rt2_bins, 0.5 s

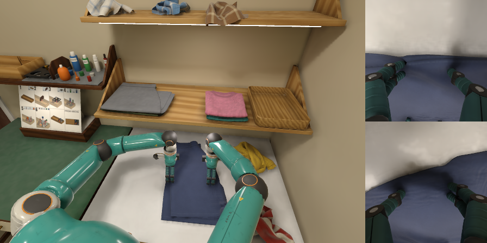R 631 -115 802, -1 0 -100, -93 -36 1, 85, tips 0 -51 146, 12 51 147, -12 50 147. L 555 69 810, -1 0 -100, 93 36 -1, 85, tips 0 52 145, 12 -51 147, -12 -51 147. Base. Camera 26 -250 1601, 72 34 -60, 42 -91 -1

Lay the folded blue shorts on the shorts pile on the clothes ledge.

0 128 128 123 128 128 128 81 128 128 127 128 128 128 128 128 128 128 128 122 128 128 128 81 128 128 128 128 128 128 128 128 128 128 128 128
